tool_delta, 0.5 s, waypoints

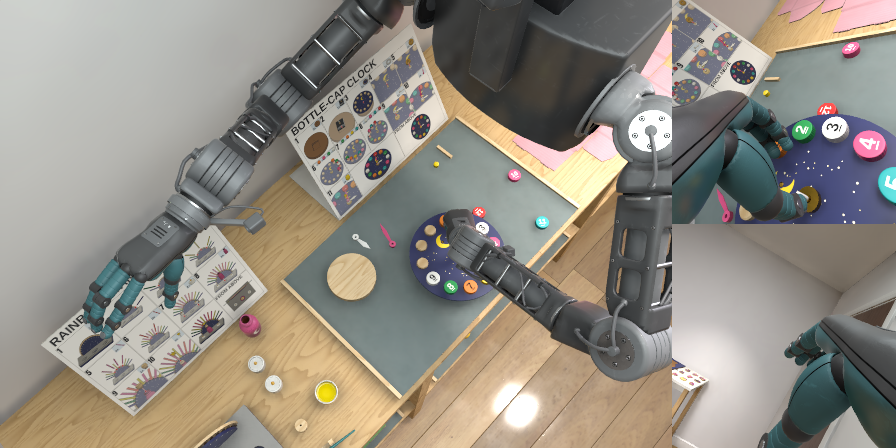R -329 790 233, -40 67 -62, -44 -74 -52, 96, tips 15 -12 123, 21 106 124, 4 106 125, -13 107 122. L 187 1343 559, -1 100 -1, 6 -1 -100, 47, tips 15 -16 124, 24 -77 125, 7 -78 125, -10 -40 64. Base. Camera 1439, -7 91 41, 100 8 0

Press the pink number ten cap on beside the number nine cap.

R500500500t500500500i500500500r500500500 L625360532501501438499t500499500i499500500m500500500r500500501
